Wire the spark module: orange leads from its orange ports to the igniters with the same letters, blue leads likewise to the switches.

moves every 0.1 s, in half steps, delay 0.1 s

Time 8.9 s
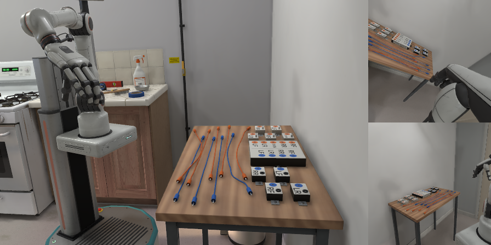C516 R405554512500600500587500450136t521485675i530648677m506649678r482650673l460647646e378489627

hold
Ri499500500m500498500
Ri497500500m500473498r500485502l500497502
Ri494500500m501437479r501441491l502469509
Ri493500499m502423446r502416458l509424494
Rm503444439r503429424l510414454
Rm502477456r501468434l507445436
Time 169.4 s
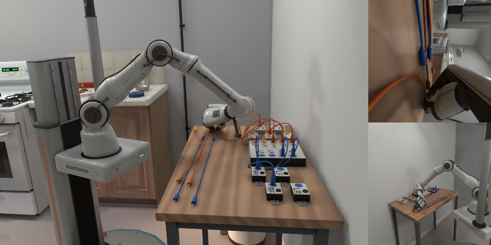C516 R532623623515556582402495521000t520555676i522582680m509561600r486557590l470556580e472522562

Rr500500496l501501497
Rm500500496r500501496l500501497
Rm500500496r500501496l500501497
hold
Rm500500496r499501496l500501497
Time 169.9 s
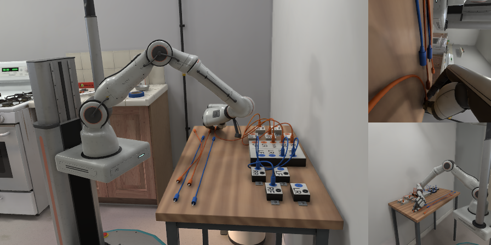C516 R532623623515556582402495521000t520555676i522582680m509562594r486558584l470558575e472522562

R499502498
R499488498497500497500t503517494i504477491m500501497r499501497l500501498
R499468498496496495500t503516495i504478492m500502498r500502498
R502446499489488489500t503513496i503481494m500502498l500501499
R507436497483482483500t502509497i502488496m500501498r500502499
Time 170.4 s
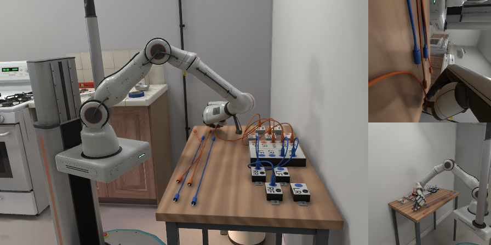C516 R532617622514558580402500517000t520554677i523580679m509564590r486560580l469559573e470519563

R513434495479478480500t502511497i502487496
R518436491477476481500t502513496i502485495
R521438487478476483500t503515495i503484495
R525442486480476482500t503517495i503483494
R528448484479476480500i503482494
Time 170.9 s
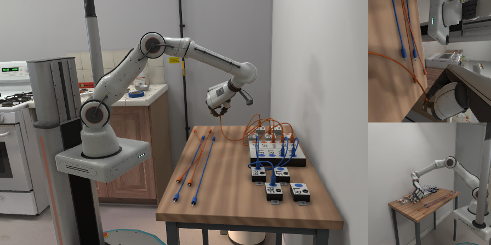C516 R538601619509571570402519494000t520553677i523580679m509564589r486561580l469560572e465515567

R534450482479476480500
R539458478477476481500
R542468475477478481500
R545476473479478480500
R548482470478476478500
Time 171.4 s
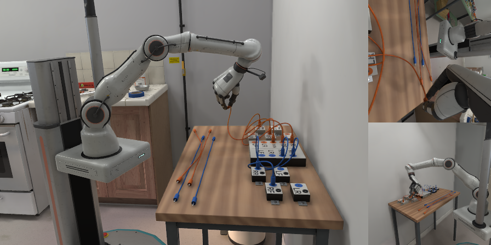C516 R549591611509582556411532468000t520553677i523580679m509564589r486561580l469560572e469519571

R548488470478476478500
R547492473479478480500
R548496470479478480500
R550498469477478479500
R548498470477476479500
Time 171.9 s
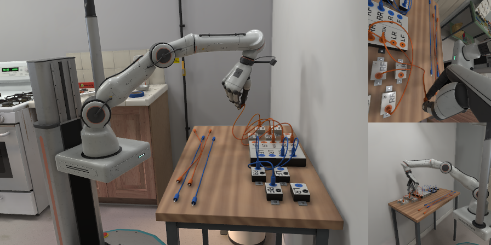C516 R563590602513590542428538442000t520553677i523580679m509564589r486561580l469560572e474527575

R546498471478476478500
R548498468478478478500
R550496469478478478500
R548498470478476478500
R548498470478476477500
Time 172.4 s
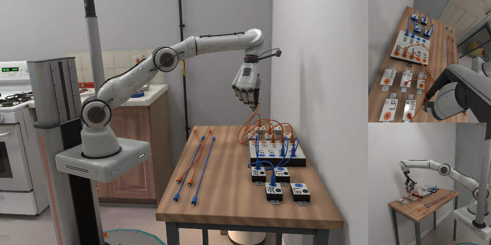C516 R577590593522594528450535421000t520553677i523580679m509564589r486561580l469560572e475530578

R546500469478478477500
R546502469478478478500
R548504468478476478500
R546510469478478478500
R544516470478478478500
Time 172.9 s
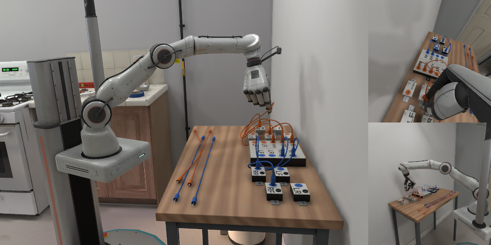C516 R591592584535593515475525406000t520553677i523580679m509564589r486561580l469560572e472526578

R542522470478476477500
R538530472478476477500
R532538477478478478500
R525548481478478478500
R518552486481478480500
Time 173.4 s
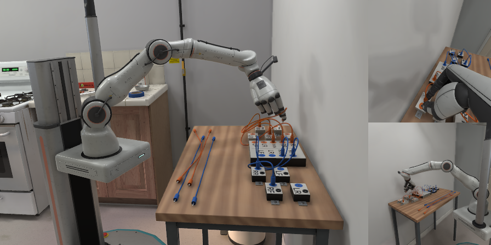C516 R602601576549587506500507400000t520553677i523580679m509564589r486561580l469560572e469521578

R508548493485484484500
R501540497492490490500
R498524501
Rt502515495i503483494
Rt502513496i503485495
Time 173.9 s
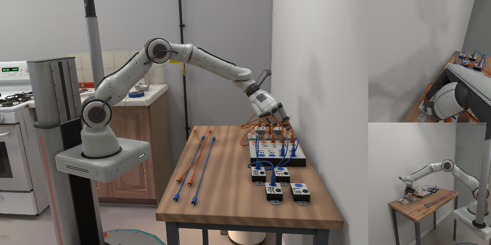C516 R604609575555583505509500400000t520553677i523580679m509564589r486561580l469560572e469521578

Rt502508498i502489497
Rt502509497
R497504499501500502500t501510497i501487496
R497510499501500504500t501511497
R497512499
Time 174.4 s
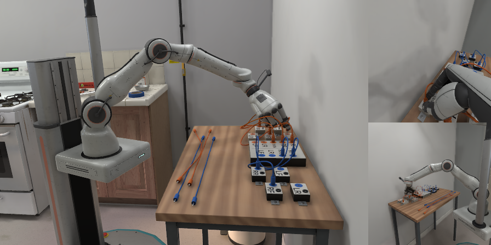C516 R604611575554584505509501400000t520553677i523580679m509564589r486561580l469560572e469522578

R497508499t502511497
R497506499
R497508499t502513496i503485495
R497512499t502515495i503484494
R496516500t502517495i503482494
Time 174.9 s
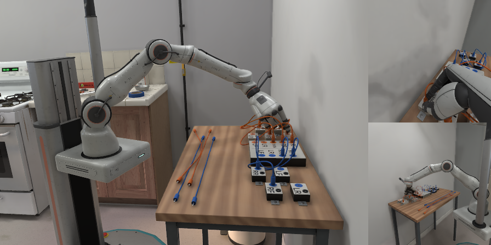C516 R604612575554584506509501400000t521553677i523580679m509564589r486561579l469560572e470522578

Rt502519494i503480493
R497514499t502520493i503478492
R497512499t502521493
hold
hold
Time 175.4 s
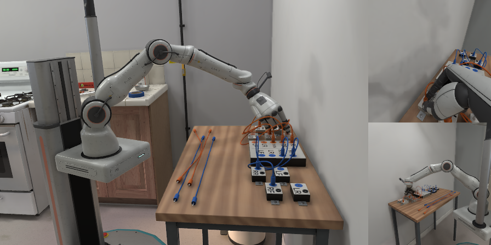C516 R604613575554584506509501400000t521554677i523580679m509564589r486561579l469560572e470522578

Rt503530488i506468486m500500501l501499500
R496514500t504533487i507465485
R496516500t504534486i507465484
R497518499
R497520499
R496522500
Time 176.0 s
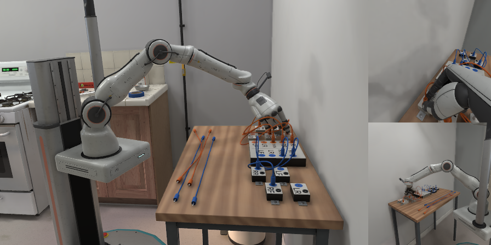C516 R604613575554584506509501400000t521554677i523579679m509564589r486561579l469559572e470522578

R496524500
R497526499
R497528499
R497530499
R496532500
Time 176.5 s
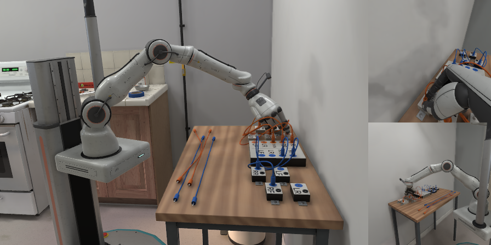C516 R603614575554584506509501400000t522554677i523579679m509564589r486561579l469559572e470522578

hold
R496520500
R497508499
R497504499
hold
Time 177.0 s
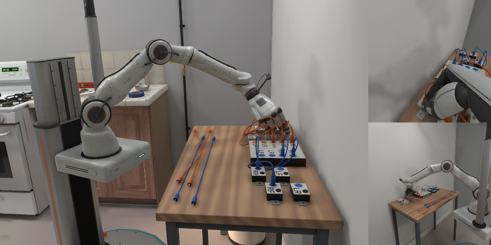C516 R604614575554584506509501400000t522554677i523579679m509564589r486561579l469559572e470522578

hold
R497504499t503533487i506466485
Rt501523491i504477490m500500503r500499502l501499502
R497502499t500505497i501495496m500499507r500498505l501498505
R496498500t499494499i499507499m500499509r500498509l501497510
R484488498503502501500t499493500i499508500r500498509l501498507
R473476498503504503500t499493501i499508501r500499507l500499504
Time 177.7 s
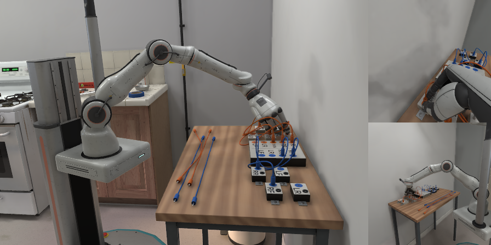C516 R603614575553585506509501400000t522551676i523582677m509563598r486559585l470556579e469521577

R468464496509512507500t500496501m500500503r499499506l500500503
R466458496517520515500t501499500i500501500m500500503r499500505
R466452496518522519500m500500503
R470452499521524520500t500501500m500500503r500499502l501500502
R470450499522524522500
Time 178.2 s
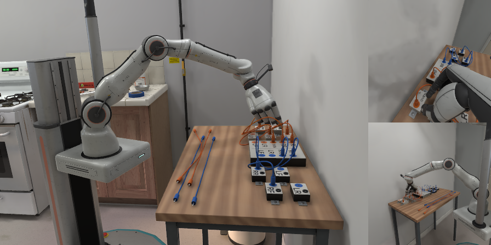C516 R594604575545589509494514401008t522546676i522587678m509563602r485558593l469556584e466518576

R470452499522522522500m499499502
R466458501521522520500m499499502
R460464503521524520500
R453470501522524522500m500500501
R449478503522522522500
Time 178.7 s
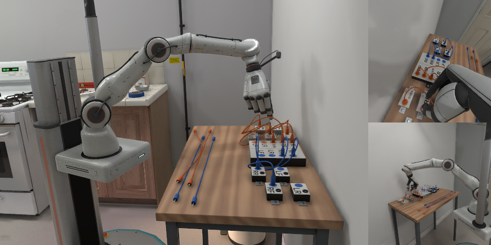C516 R585593576531593519468529410007t521547677i522587678m508562605r485557594l470556585e469520573

R449484501521522520500
R447490502522522522500
R447492502522522522500
R445496503522522522500
R444498501521522520500
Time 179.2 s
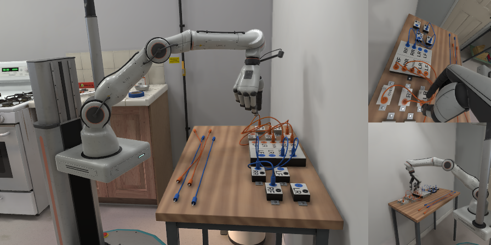C516 R570590578520593532444537426007t521547677i522587678m509562606r485557594l470556585e469519568

R445500503521524520500
R442500501522524522500
R444500501522522522500
R444500501522522522500
R445500503522522522500
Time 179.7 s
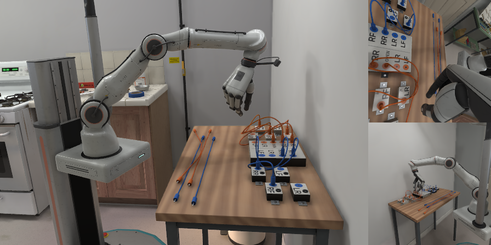C516 R556590580512588546423538448007t521547677i522587678m509562606r485557594l470556585e466515563

R442502501522524522500
R442506501522524522500
R444510501522522522500
R444516501522522522500
R446520500521522520500
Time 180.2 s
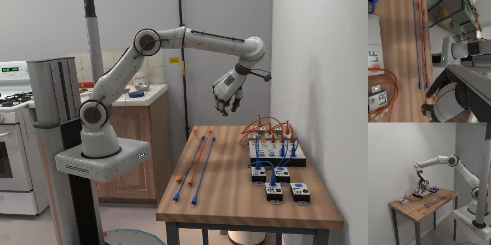C516 R541592581509579560408530474007t521547677i522587678m509562606r485557594l470556585e461510557

R449526501521522520500
R455534501522522522500
R461542498522522522500
R467546498521522520500
R469550497521522520500
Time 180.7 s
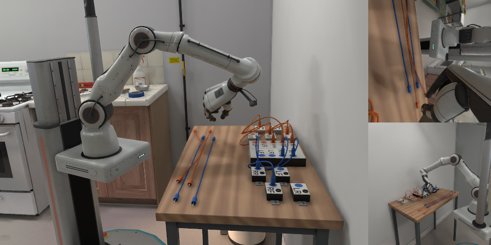C516 R529601583510568573401515500007t521547677i522587678m509562606r485557594l470556585e460510551

R473552498521524520500
R480552497520522518500
R486546497514516514500
R491536499507508508500
R496520500503504503500
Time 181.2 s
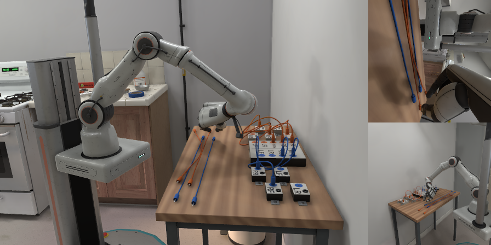C516 R525614583514557581402497519007t521547677i522587678m509562606r485557594l470556585e465516545

R497506499
hold
hold
R498510501
R498524501
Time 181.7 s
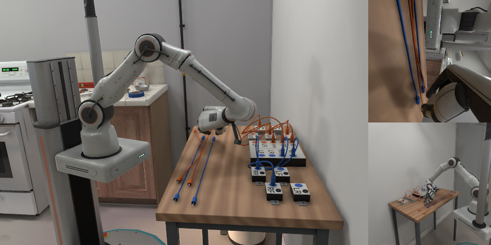C516 R524616583515556581402496520007t521547677i522587678m509562606r485557594l470556585e466517545

R498528501
R498524501
R498518501
R497512499
hold
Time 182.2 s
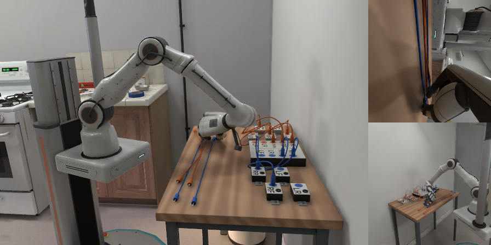C516 R525623584515556582402496520006t520547677i522587678m509562606r485557594l470556585e469520544

R497502499t502499500i500499500
hold
Rt503499500
Rt502502501i500496500
Rt502504501i501494500
Rt502505500i501494500
Rt502507499i501492499
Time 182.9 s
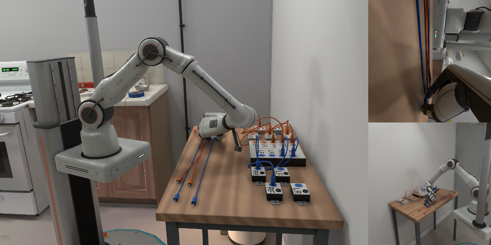C516 R525623583515556582402496520003t520549677i522585679m509562606r485557594l470556585e469520544

Rt501507499i501491499
Rt501505500i501491499
Rt501500500i501494499
Rt502507497i502488495m500500498r500501498l500500498
Rt503515495i504481493m500499495r500500496l501500496
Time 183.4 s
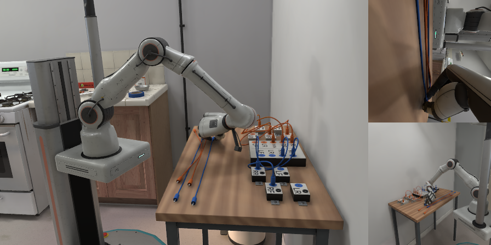C516 R525623583515556582402496520000t520553677i522582680m509562605r486557594l470556584e469520544

Rt503520493i504476491r500500496
R499504498i504477492m500500495r500500496l501501496
Rm500500495r500500496l501501496
Rr500501496
Rm500500496r500501496l500501497
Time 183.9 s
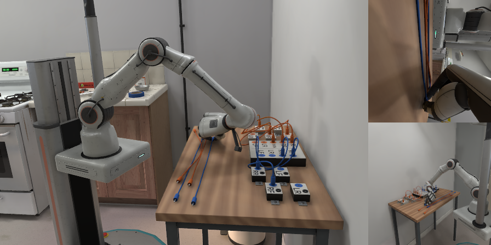C516 R525623583515556582402496520000t520555676i522581679m509562598r486557587l470557578e469520544

Rm500500496r500501496l500501497
hold
Rm500500496r500501496l500501497
R497502499t503517494m500500496l500501497
R497488499t503516494i504479492m500501496r500501497
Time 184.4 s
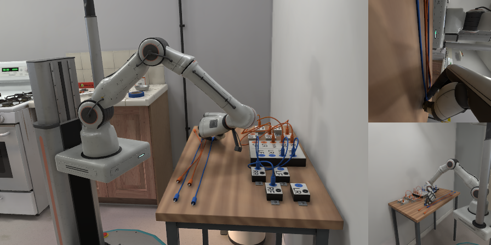C516 R525623584515556582402496520000t520554676i522581679m509562592r486558582l469559574e469520544

R499468498496496495500t502515495r500502498
R503446497487490490500t501513496i502484495m500502498
R504434494480484487500t501508498i501491497r499502499l500501499
R506432489476480484500t501508498i501492497r499502499
R511434485476478482500t502510497i502490497
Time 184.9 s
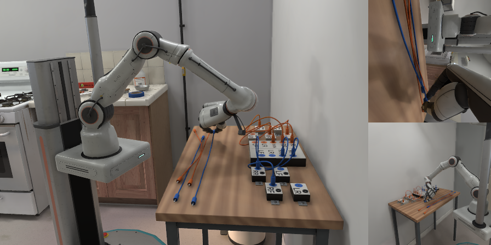C516 R526610582512565575401507510000t521552677i523580679m509564589r486561579l468560572e462511549

R513438480476476484500t502512496i502489496
R515440477476478484500t502514496i502487496
R519446471476478484500t502515495i502485495
R522450468476478484500t502516495i502484494
R526460462476478484500
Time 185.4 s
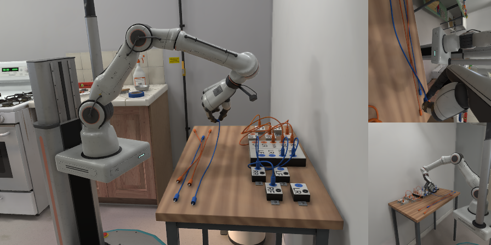C516 R531595574509579561404523485000t521553676i523580679m509564589r486561579l468560572e456507553

R528468457476478482500
R529476454476478482500t502515495
R530482451476478482500
R530490451474480483500
R530494451474480483500
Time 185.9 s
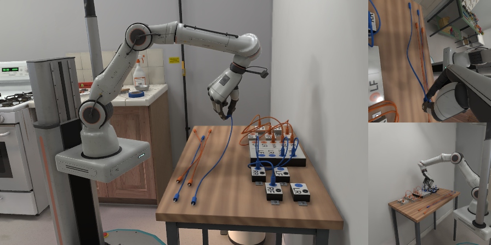C516 R540590560512589544414531460000t521553676i523580678m509564589r486561579l468560572e456506555

R532496451476478482500
R529496450476480482500
R529498448476480482500
R529498450476480482500
R529498450473478481500
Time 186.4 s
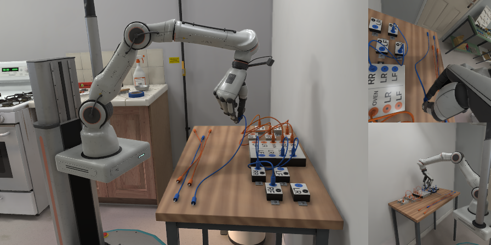C516 R549590545519595526430532436000t521553676i523580678m509564589r486561579l468560572e454504557

R529498450473478481500
R529498450476480482500
R528500450476480482500
R528502450476478482500
R528504450473478481500
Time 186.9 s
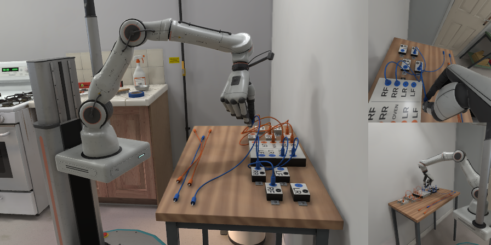C516 R558590531531595510450525417000t521553676i523580678m509564589r485561579l468560572e449502557

R527508448473480481500
R525514449475480480500
R526522451476480482500
R523528454476480482500
R517540461475480480500
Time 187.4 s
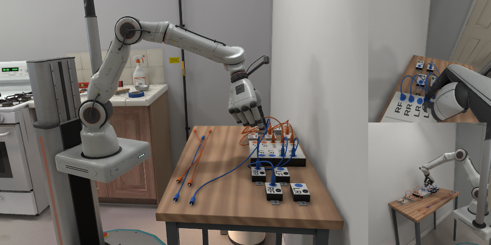C516 R567595517545589496471510405000t521553676i523580678m509564589r485561579l468560572e446500557

R512548470476480482500
R505550485482486488500
R499542496490492491500
R496524500
hold
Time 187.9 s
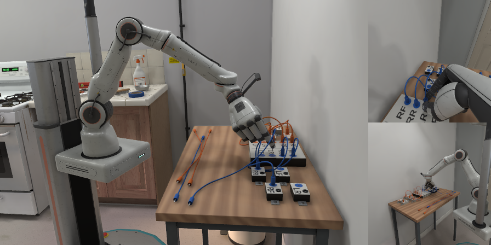C516 R570605513555583491484500401000t521553676i523580678m509564589r485561579l468560572e447501556

Rt501513496i502486495
Rt501508498i502490497
Rt501506498i501492497l501499501
Rm500499501r500500501
Rt501507498
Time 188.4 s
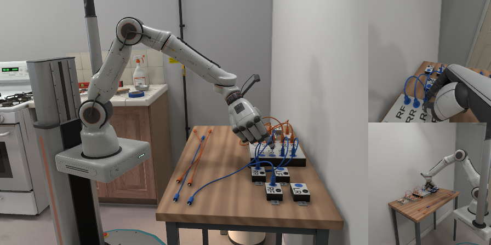C516 R569605513555583490483500401000t521552677i523580678m509564589r486561579l469559572e447501556

Ri501492498
hold
hold
R497498499
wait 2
R497504499t501509498i502491497
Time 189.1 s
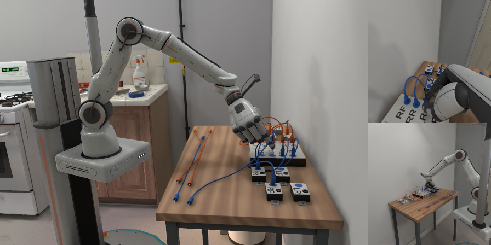C516 R569605512555583490483500401000t521552677i523580679m509564590r486561580l469559573e447501556

R497510499i502490497
R497514499r500500499
R497512499m500500499
R497508499t501510497
R497508499
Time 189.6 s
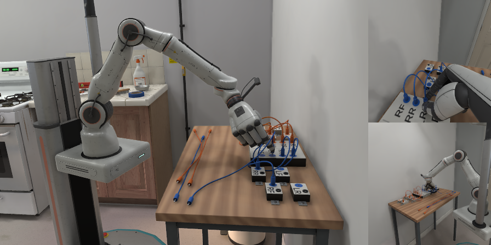C516 R570609512555583490483500401000t521552677i523580679m509564589r486561580l469559572e449502556

R496512500
R496516500t501511497i501488496
R496516500t501513496i502486495
Rt501515495i502484494
R497508499t501517495i503482494
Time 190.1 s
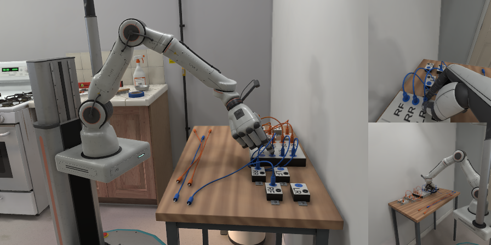C516 R569611512555583490483500401000t522552677i523579678m509564589r486561580l469559572e450502556

Rt501519494i503481493
Rt502523492i504477491
Rt503531487i506469486
R497510499t503532487i506468486
R497512499t503532487i506468485
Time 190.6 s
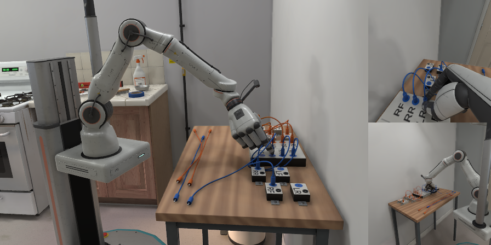C516 R569611512555583490483500401000t522553676i523579678m509563589r486561580l469559572e450502556

R496514500
R496518500
R497520499
R497522499
R497524499
